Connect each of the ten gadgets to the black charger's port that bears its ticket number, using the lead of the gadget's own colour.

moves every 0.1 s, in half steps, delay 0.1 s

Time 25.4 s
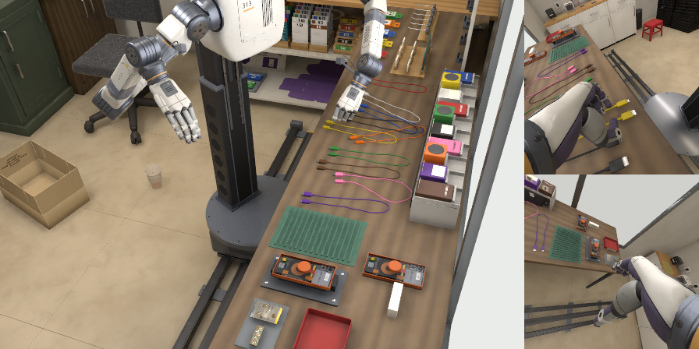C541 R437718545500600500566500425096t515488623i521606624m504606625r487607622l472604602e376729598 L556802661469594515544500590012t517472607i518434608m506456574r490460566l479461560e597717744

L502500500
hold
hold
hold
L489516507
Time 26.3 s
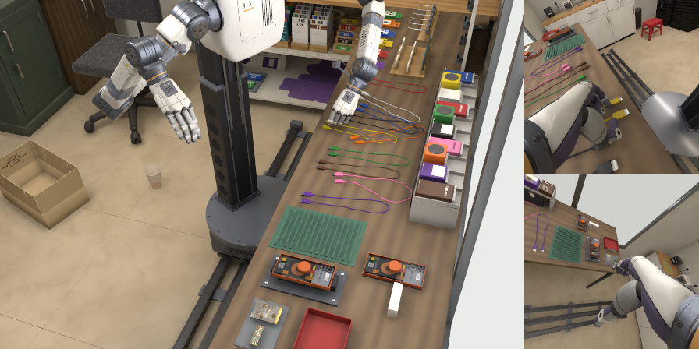C541 R437718545500600500566500425096t515488623i521606624m504606625r487607622l472604602e376729598 L552808663469594515544500590012t517472607i518434608m506456574r490460566l479461560e596720743

L494518505
L498512502
L502506502
L503504506i499499500
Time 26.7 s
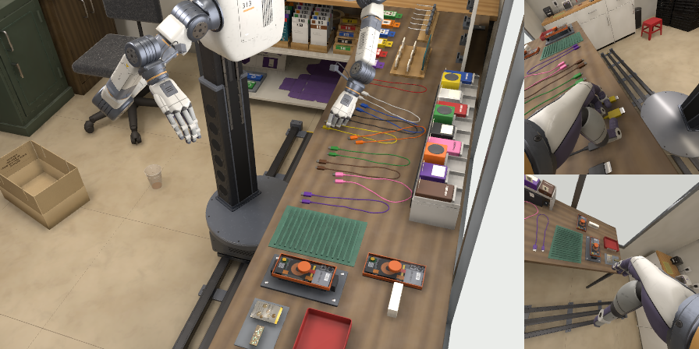C541 R437718545500600500566500425096t515488623i521606624m504606625r487607622l472604602e376729598 L551811664469594515544500590011t517472607i518435607m506456574r490460566l479461560e596722743

L505504510
L507504511
L507502513
L507502513i500500501
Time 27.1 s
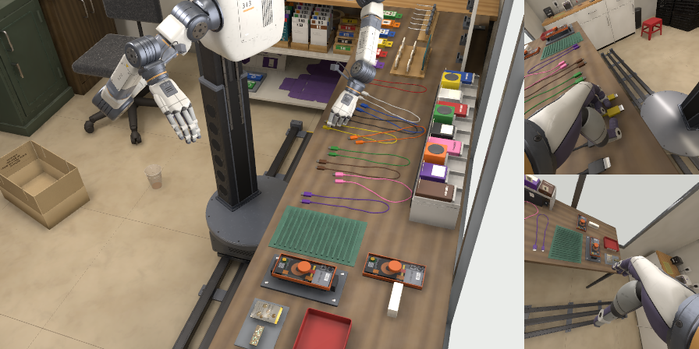C541 R437718545500600500566500425096t515488623i521606624m504606625r487607622l472604602e376729598 L551811665469594515544500590012t517472607i517433607m506456574r490460566l479461560e595721744

L507502513
L505506510
L502508504
L500508500
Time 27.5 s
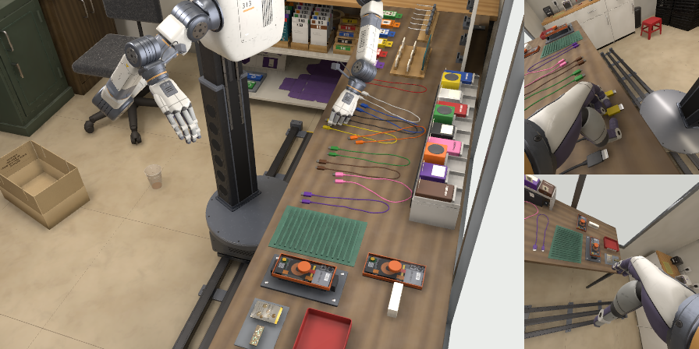C541 R437718545500600500566500425096t515488623i521606624m504606625r487607622l472604602e376729598 L552812667469594515544500590012t517472607i517433608m506456574r490460566l479461560e595720746

L500508500
hold
hold
hold
L500506500t500495500i500505500
